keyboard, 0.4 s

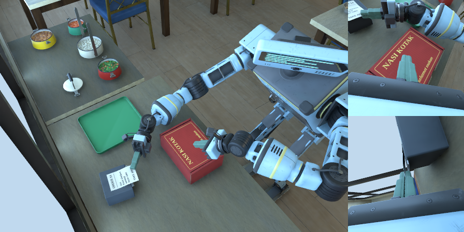R -191 1090 626, -24 9 -97, 2 100 9, 0. L 68 1018 682, -68 61 41, 51 0 86, 0. Base. Camera 1175, -2 78 63, 100 2 0

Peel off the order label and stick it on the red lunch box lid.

R> d3 r50 w2 x1
